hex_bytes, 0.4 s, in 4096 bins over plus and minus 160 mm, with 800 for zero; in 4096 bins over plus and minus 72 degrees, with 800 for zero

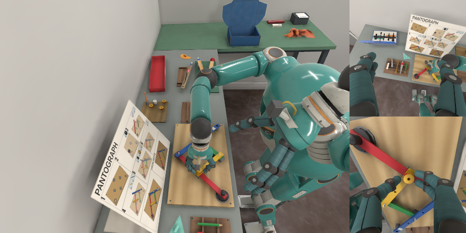R 54 750 493, 0 100 0, -99 0 17, 28, tips 0 -23 146, 12 22 147, -12 23 147. L 121 374 278, -68 73 1, -5 -6 100, 126, tips 0 75 145, 12 -74 147, -12 -74 147. Base. Camera 809, -4 68 73, 100 6 0

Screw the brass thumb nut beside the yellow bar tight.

7EB8088017FB80026EC56800800800800800800800800800800800800800800800000800800800800800800800800800800800800
